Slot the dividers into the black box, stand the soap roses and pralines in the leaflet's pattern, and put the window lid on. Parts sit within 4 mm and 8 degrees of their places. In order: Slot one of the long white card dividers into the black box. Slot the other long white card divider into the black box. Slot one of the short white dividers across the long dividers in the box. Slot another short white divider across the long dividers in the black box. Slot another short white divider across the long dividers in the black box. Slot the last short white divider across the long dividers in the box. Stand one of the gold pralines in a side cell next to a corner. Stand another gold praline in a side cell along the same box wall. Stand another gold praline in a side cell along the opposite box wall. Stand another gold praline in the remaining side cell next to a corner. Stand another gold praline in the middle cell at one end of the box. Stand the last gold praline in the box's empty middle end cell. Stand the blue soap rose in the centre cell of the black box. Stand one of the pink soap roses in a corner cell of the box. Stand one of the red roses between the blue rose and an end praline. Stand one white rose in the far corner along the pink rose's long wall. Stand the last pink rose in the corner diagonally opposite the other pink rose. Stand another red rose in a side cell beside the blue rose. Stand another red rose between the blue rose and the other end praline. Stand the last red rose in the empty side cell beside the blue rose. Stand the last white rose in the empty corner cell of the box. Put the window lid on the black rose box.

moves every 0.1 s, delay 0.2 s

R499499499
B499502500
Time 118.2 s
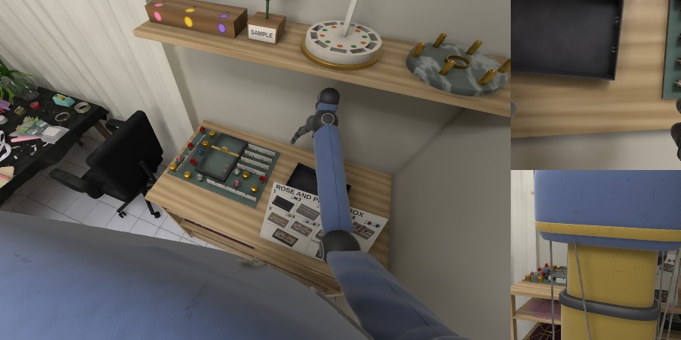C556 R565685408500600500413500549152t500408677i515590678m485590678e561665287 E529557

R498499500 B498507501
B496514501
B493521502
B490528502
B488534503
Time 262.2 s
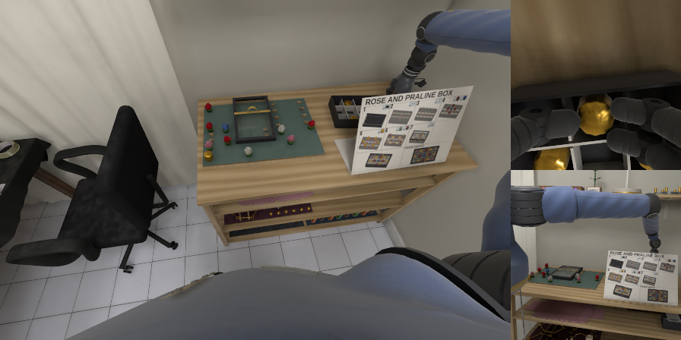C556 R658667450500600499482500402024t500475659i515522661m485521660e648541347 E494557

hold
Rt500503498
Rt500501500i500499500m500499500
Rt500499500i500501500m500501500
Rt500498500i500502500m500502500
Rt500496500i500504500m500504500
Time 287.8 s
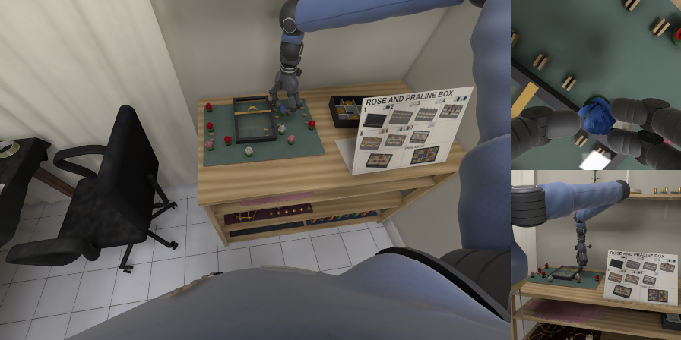C556 R532652434500600500566500425024t500475659i515521660m485521660e607523371 E494557

R553499508500501499500e527500486
R553498507e526501486
R553498507e526502485
R553498508500501500500e523503486
R553498508e521504487
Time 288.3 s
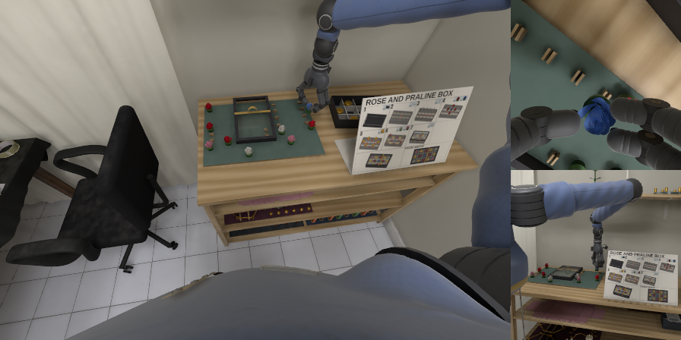C556 R562652439500600500565500424024t500475659i515521660m485521660e624522363 E494557

R553498508e519504488
R553499508e520511488
R553499508500501499500e519516489
R554499508
R554497508
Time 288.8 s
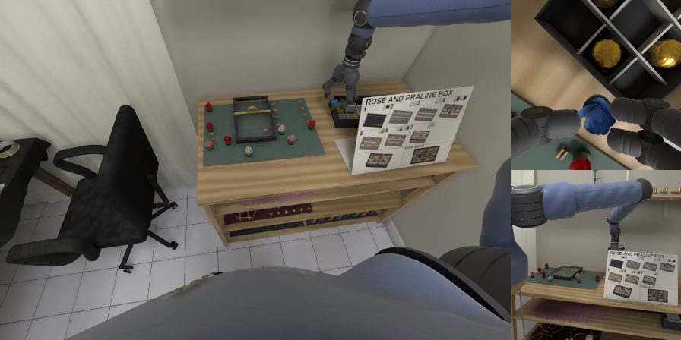C556 R592652444499600500565500424024t500475659i515521660m485521660e637524354 E494557

R551497508
R550498507501501499500
R543500506
R534501505
R522503503
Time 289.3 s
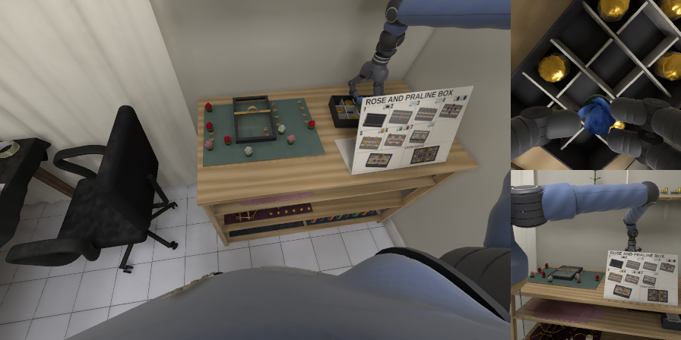C556 R621652448500600499564500423024t500475659i515521660m485521660e644527349 E494557

R511505501
R503503499
hold
hold
hold
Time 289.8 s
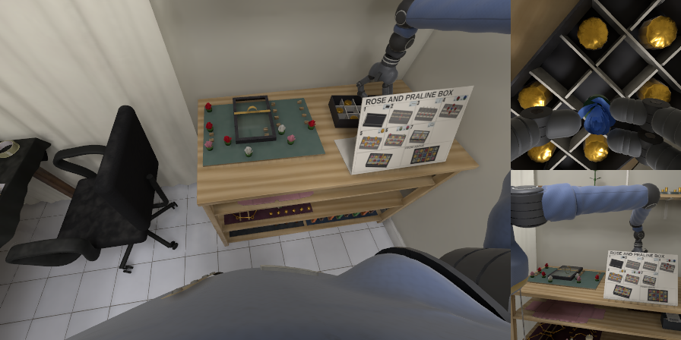C556 R630655450500600500564500423024t500475659i515521660m485521660e645530348 E494557

hold
hold
hold
R498497499
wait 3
R499504499
R498510498t500504497
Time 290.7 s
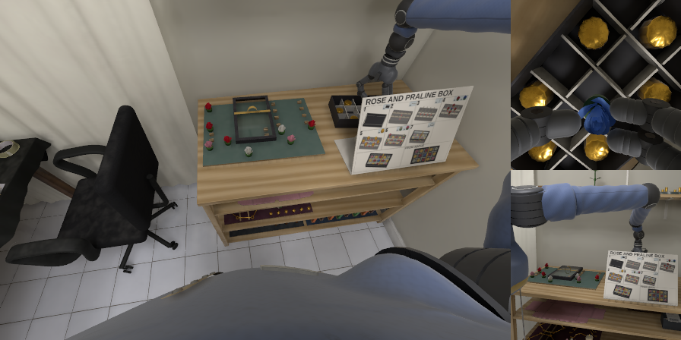C556 R630654450500600500564500423024t500475659i515521660m485521660e645529348 E494557

R498515498e499521504
R499517499e499523504
R500518498e496515505
R499515499e494510506
R499509499e495509505
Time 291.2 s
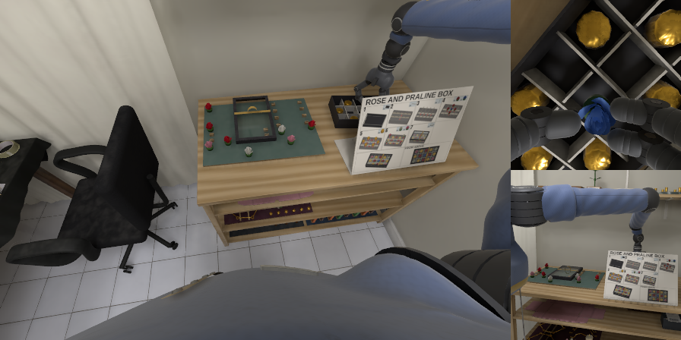C556 R630662450500600500563499423024t500475658i515522660m485521660e646536349 E494557

R499505499e498509503
R499502498
hold
hold
hold
